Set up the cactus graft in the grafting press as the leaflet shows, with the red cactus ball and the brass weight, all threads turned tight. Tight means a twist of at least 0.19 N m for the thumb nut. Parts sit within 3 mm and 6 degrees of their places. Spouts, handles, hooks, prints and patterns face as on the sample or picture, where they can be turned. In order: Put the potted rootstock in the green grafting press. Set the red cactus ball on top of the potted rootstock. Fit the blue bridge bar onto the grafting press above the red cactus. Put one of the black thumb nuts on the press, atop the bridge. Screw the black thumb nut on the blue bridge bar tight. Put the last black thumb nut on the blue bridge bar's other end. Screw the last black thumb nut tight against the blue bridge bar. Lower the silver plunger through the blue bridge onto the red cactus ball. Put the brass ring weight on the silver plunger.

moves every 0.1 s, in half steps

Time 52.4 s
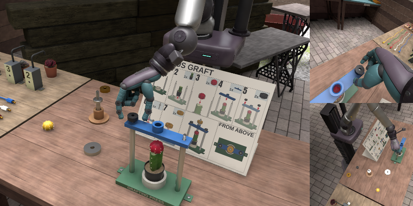C532 R492607409496595470400493493031t514515625i515578625m507544573r490540564l478540556e539490479

R497498499521454505500m499500501r500500502l500500502e491494511
R497498499521456505500
R499496498521456505500m500500501l501500502
R499496498522454504500l501499502
R499496498521454503500
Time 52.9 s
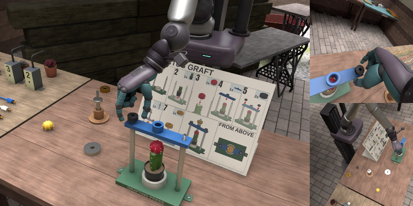C532 R492607409500599484408494461031t514515625i515578625m506544574r490540566l479539559e536489481

R499498498521454503500
R497498499519456504500
R499498498519458504500
R499498498517462503500
R500498500511472502500
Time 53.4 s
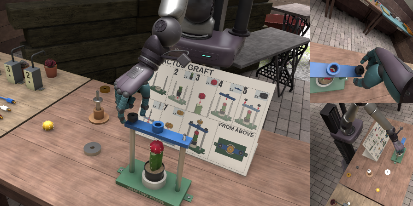C532 R492607409500600498423499436031t514515625i515578625m506544574r490540566l479539560e530488484

hold
R499498503503494501500
hold
hold
hold
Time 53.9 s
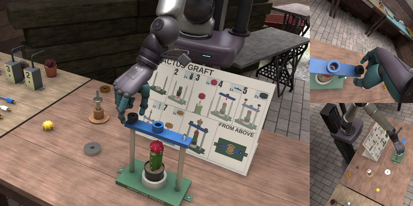C532 R492607409500600500426500433031t514515625i515578625m506544574r490540566l479539560e528488484

R488500493
R480500482
R486500466
R497500456
R494498453
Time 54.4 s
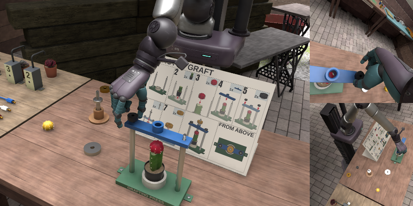C532 R490608405500600500426500433035t513511625i515578625m506544574r490540566l479539560e525490482

R482498459t502505499
R463498482t502507499
R451498507t501508499
R452498533t499508499e489496512
R462498550t494507500
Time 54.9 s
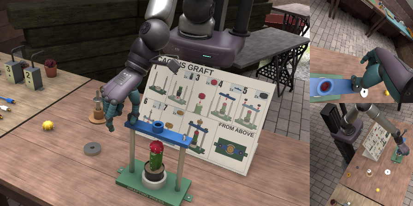C532 R485607401500600500426500433024t525522623i515578625m506544574r490540566l479539560e521492481

R482500558t490502500
R507504553t487494501
R535504530t490488501
R549502500t495487501
R545500474t498491501
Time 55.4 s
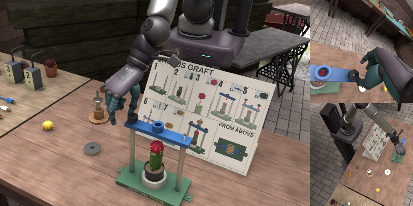C532 R487608407500600500426500433029t507517623i515578625m506544574r490540566l479539560e524490483

R534500457t503492501
R513500452t507496501
R491500458t511503501
R465500480t510508501
R450498505t507511500
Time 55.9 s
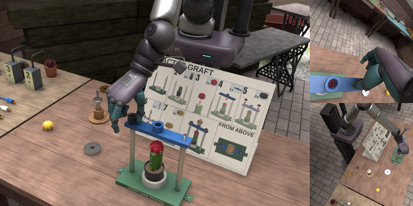C532 R488608400500600500426500433039t518507625i515578625m506544574r490540566l479539560e523492480

R451498531t502512500
R461498549t497511499e500488517
R481500557t493510500
R497500553
R518500536t484502501
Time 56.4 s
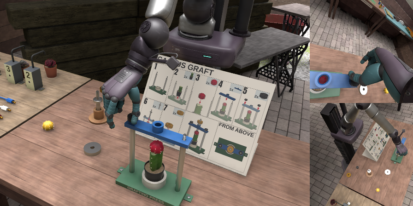C532 R485608404501600499425500433021t536525623i515578625m506544574r490540566l479539560e523491482

R530500519t480494501
R533502495t477488502
R525502476t476484502
R502504467t477485501
R481504469t474490498
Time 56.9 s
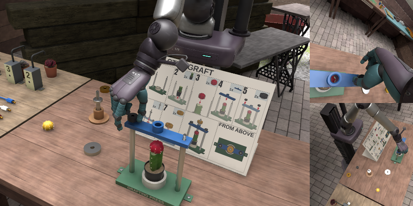C532 R491608401500600500425500433031t516515624i515578625m506544574r490540566l479539560e525491481

R460504488t478494497
R447502512
R446502537t486505498
R449502557t485510498
R466502564t481513498
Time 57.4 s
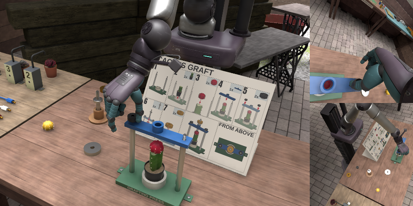C532 R487608401501600499425500434040t525506624i515578625m506544574r490540566l479539560e522492481

R486504561t476514498e523484513
R505504543t473515498
R521502517t475522497
R546502503t504506500
R547500511t513497502
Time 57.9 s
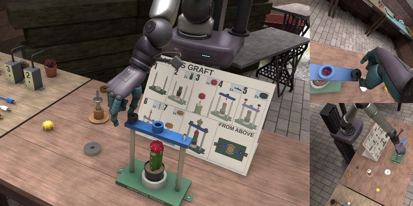C532 R489609407500600500425500433026t502520622i515578625m506544574r490540566l479539560e526490483

R531498517t515495502
Rt510497501
hold
hold
hold
hold
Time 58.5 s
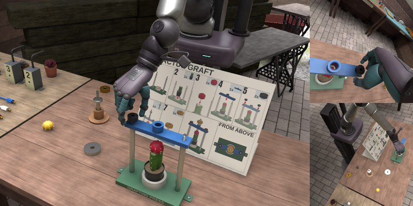C532 R492608409500600500426500433030t515516624i515578625m506544574r490540566l479539560e529489483

R488496493
R480494482
R485494464
R496496455
R494496453t500501500
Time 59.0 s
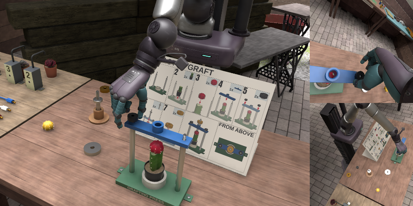C532 R490608404500600500426500433036t514510624i515578625m506544574r490540566l479539560e526490482

R483498461t501505500
R463498482t501507500
R451500507t500508500
R452498533t498508500
R460500551e500488517
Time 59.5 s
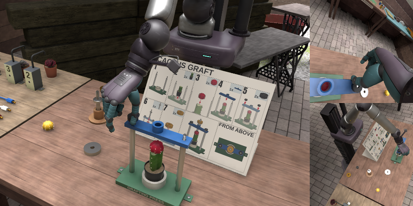C532 R485607401500600500426500433025t524521624i515578625m506544574r490540566l479539560e521492481

R482500558t490502500
R507504553t487494500
R536504528t490489501
R550502499t495488501
R545500474t498491500
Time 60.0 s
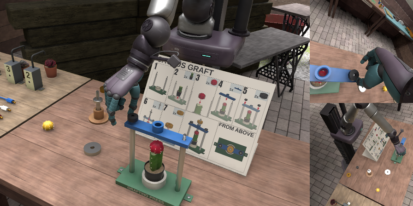C532 R487608407500600500426500433029t506517624i515578625m506544574r490540566l479539560e525490483

R535500459t503492500
R513500452t508496501
R491500458t511503501
R466498479t510508501
R453498506t507511500
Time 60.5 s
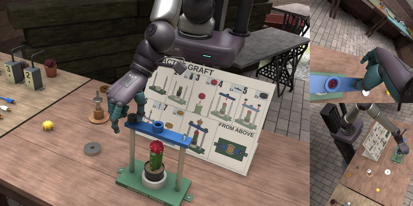C532 R488608400500600500426500433039t518507624i515578625m506544574r490540566l479539560e523492480

R451498531t503512500
R461498549t497512500
R480500555t494510500e514484517
R499500552t487509500
R518500536
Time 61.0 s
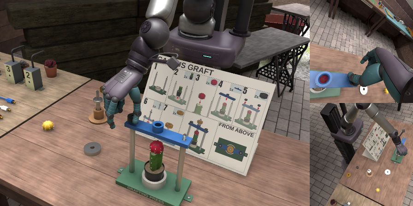C532 R486608404501600499425500433023t536523623i515578625m506544574r490540566l479539560e524491482

R528502517t479500501
R530502494t476494502
R522502475t475491501
R501502466t477493500
R479502469t476496498
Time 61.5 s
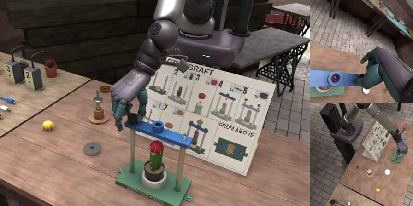C532 R491608401500600500425500433031t515515624i515578625m506544574r490540566l479539560e526491480

R459502487t481498497
R446502510t485503497
R444502536t487506498
R452502557t486506498
R469502565t481508498e512484518
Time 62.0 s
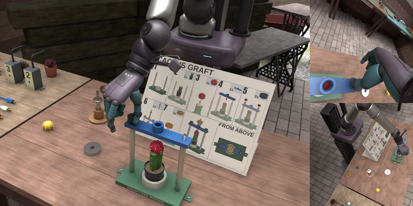C532 R486608401501600499425500434033t526513624i515578625m506544574r490540566l479539560e522492481

R487504562t476508497e523484513
R507504546t473503498e529488504
R520506533t468498498
R525506534t467492498
R525504536t466491498
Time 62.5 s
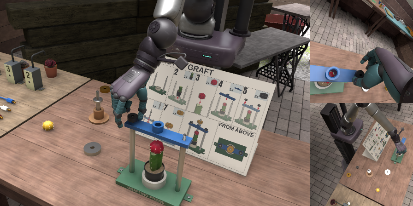C532 R491608405501600499425500434030t519516624i515578625m506544574r490540566l479539560e527489482

R513504530t472499496
Rt503499501
Rt517500503
Rt519501503
Rt512501501
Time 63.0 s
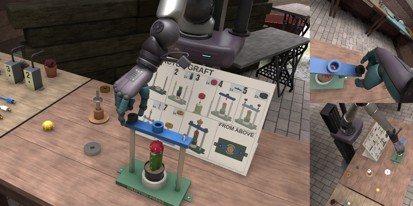C532 R492609409500600500426500433031t512515624i515578625m506544574r490540566l479539560e530489483

hold
hold
hold
R488494493
R480492482
R485492467
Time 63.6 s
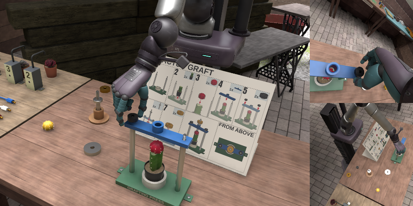C532 R491608407500600500426500433030t515516624i515578625m506544574r490540566l479539560e528489482

R495496457
R494498453
R482498459
R463498482t501507500
R451500507t500508500
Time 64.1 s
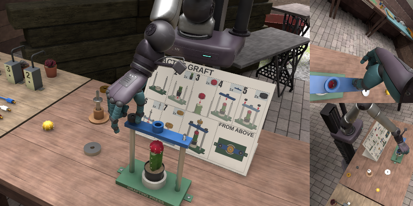C532 R488608399500600500426500433034t518512625i515578625m506544574r490540566l479539560e524492479

R452498533t499508500
R462500550t494507500
R481500557
R507504553t487495500e527484511
R535504530t489489501e534490501
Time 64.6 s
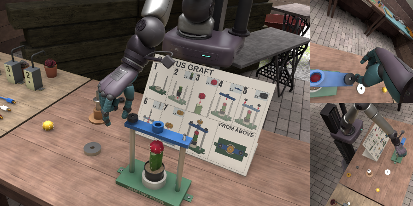C532 R483608407500600500425500434021t513525623i515578625m506544574r490540566l479539560e523490483

R550502499t494488500
R548502474t498489500
R535502459t502491500
R514500454t508495501
R491500458t511502502
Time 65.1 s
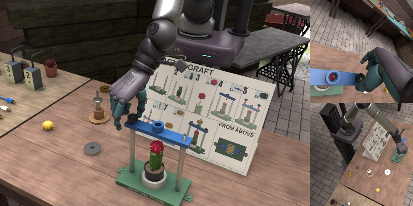C532 R490608402500600500426500433041t508505623i515578625m506544574r490540566l479539560e526491480

R466498479t512508502
R452500504t508512501
R453498530t503513500
R461500549t497513499
R481500557t494511499
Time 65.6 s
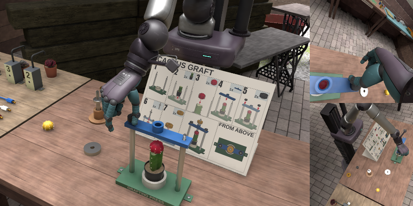C532 R485608402501600499426500433027t533519623i515578625m506544574r490540566l479539560e522492481

R500500553
R521500539t479498501e531488506
R542502512t481486503e531494496
R549504483t482479503e522506483
R543504461t491475503
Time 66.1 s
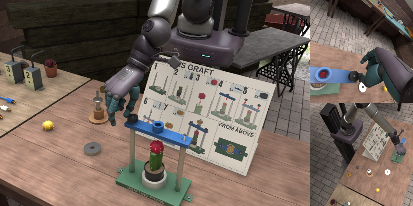C532 R487608406499600500425500434016t503530621i515578625m506544574r490540566l479539560e526490482

R523504453t499474503
R503504454t510477503
R470504467t519489503
R445502484t523502504
R440502515t522512503
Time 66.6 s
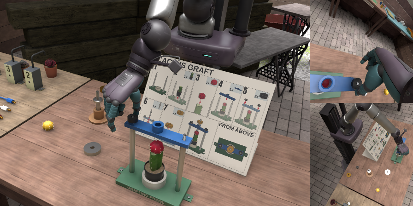C532 R485608401500600501426501433056t504490622i515578625m506544574r490540566l479539560e522493480

R452502540t522521503
R484502555t518529502
R526504555t516528499e553474514
R561500536t509521497e566478504
R579498513t505513498e561486497
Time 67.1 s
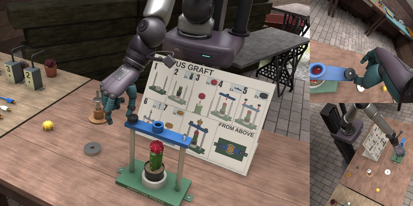C532 R485609410500600500426500433021t519525622i515578625m506544574r490540566l479539560e525490483

R567496498t504504499e543492495
R548496492t506500501
Rt504500501
Rt499497501
Rt493493501
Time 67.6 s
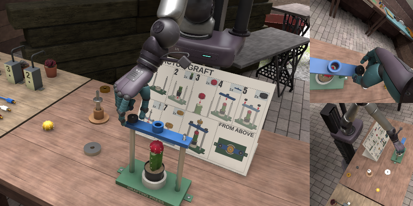C532 R492609409500600500426500433024t522522623i515578625m506544574r490540566l479539560e531489482

Rt493493501
Rt494495501
hold
R493498497t499499500
R482498488
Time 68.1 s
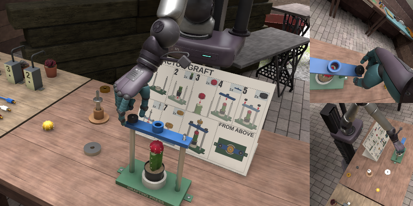C532 R492609409500600500426500433030t515516624i515578625m506544574r490540566l479539560e531489482

R480498475
R492498460
R497498453
R488498455
R471500472t501505500
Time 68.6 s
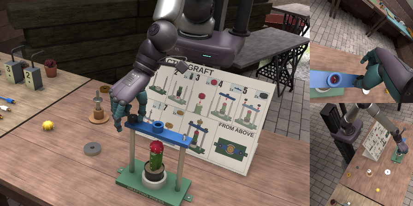C532 R490608401500600500426500433035t515511625i515578625m506544574r490540566l479539560e526492480

R455500494t501507500
R446498520
R441498545t496507499
R457500561t491506499
R494502572t488499500e526480521
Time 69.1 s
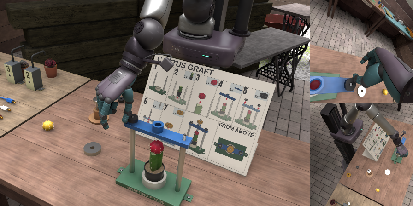C532 R481609405500600500425500434023t518523623i515578625m506544574r490540566l479539560e522492481

R538502556t489494501e551478511
R572498524t497495501
R570498503t501496500
R548500496t503497500
hold
